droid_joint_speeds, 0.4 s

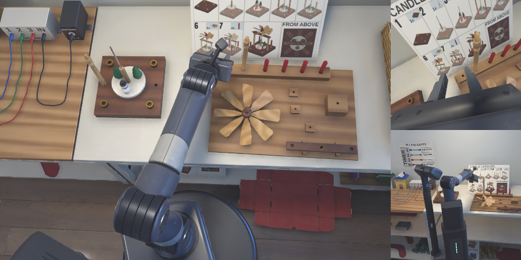R joints 35 5 89 2 37 -3, 477 -284 193, 63 -42 -65, -55 -84 0, 39. Torso joints 273. Base. Camera -74 -130 1156, 34 -3 -94, -27 -96 -7

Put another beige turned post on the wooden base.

[0.33, 0.28, 0.00, 0.46, -0.25, -0.59, 0.64, 0.000, 0.000, 0.000, 0.000]
